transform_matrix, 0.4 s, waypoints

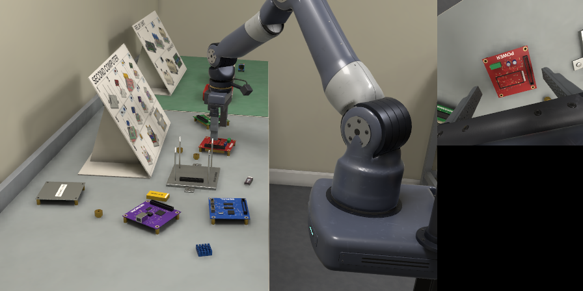R 416 -397 63, 0 0 -100, 14 99 0, 110. Base. Camera 315 1042 605, 6 -92 -38, -100 -9 4
matrix: -0.990 0.144 0.000 0.416 0.144 0.990 0.002 -0.397 0.000 0.002 -1.000 0.063; gripper: 0.110
base: 0.000 0.000 0.000

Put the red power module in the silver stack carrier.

matrix: -0.991 0.136 -0.001 0.417 0.136 0.991 0.004 -0.394 0.002 0.003 -1.000 0.023
